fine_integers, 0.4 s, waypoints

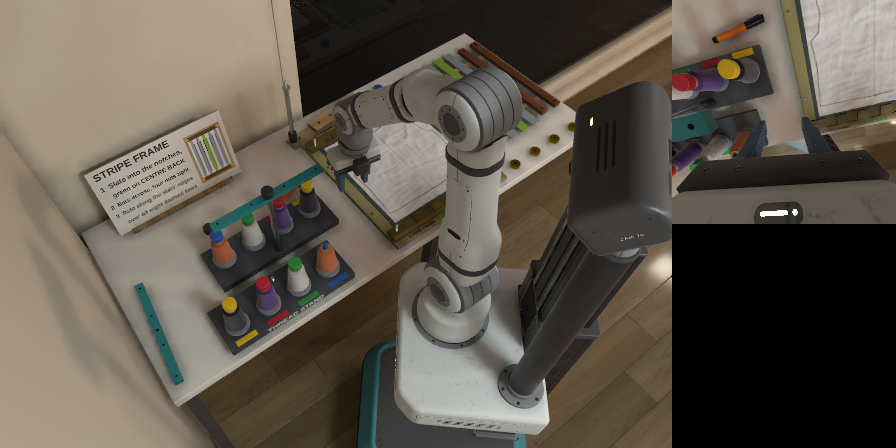R 294 -267 983, 4 -4 -100, -85 -53 -1, 50. Base. Camera 213 562 1998, 9 -57 -82, -99 -10 -4
29386,-26728,98281,27333,-15108,858,4999,0,0,0

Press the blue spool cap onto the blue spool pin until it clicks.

25180,-41201,95368,26097,-16307,1417,4999,-10,-1,0
